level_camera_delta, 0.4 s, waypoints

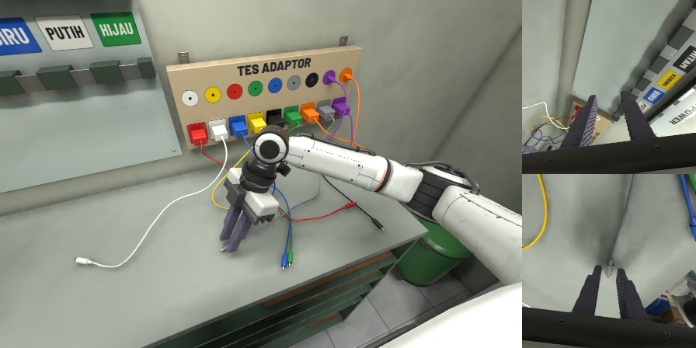R -75 475 277, -37 90 -24, 55 0 -84, 26. L -491 256 169, 14 12 98, -56 -81 18, 40. Base. Head -22 43. Camera 502, 0 68 73, 100 0 0

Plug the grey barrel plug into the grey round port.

R501511500501500500474 L500500500 E500500
